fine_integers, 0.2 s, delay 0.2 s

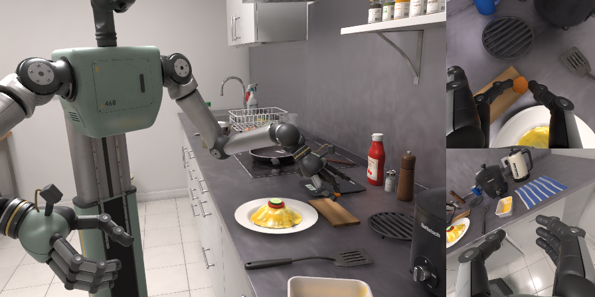R 662 -344 226, 63 64 -44, 59 -76 -25, 53, tips 0 -36 145, 23 34 147, 0 35 147, -23 35 146. L 646 393 95, 64 15 -75, 20 -98 -3, 24, tips 0 22 145, 23 -96 135, 0 -20 147, -23 -99 133. Base. Camera 1161 -569 531, -70 67 -25, 70 71 -5
66158,-34428,22635,-22133,-5692,-12247,5285,0,-3569,14471,2303,3415,14676,0,3486,14667,-2303,3481,14638,64561,39338,9518,-28364,-2704,-10698,2367,0,2172,14500,2303,-9601,13489,0,-1966,14687,-2303,-9870,13273,0,0,0

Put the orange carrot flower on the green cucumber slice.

66132,-34438,22644,-22140,-5692,-12248,5291,0,-3570,14467,2303,3450,14680,0,3531,14661,-2303,3471,14645,56806,34101,10551,-27421,-5307,-10236,913,0,1992,14501,2303,-9934,13199,0,-1584,14525,-2303,-9888,13270,-1,0,1
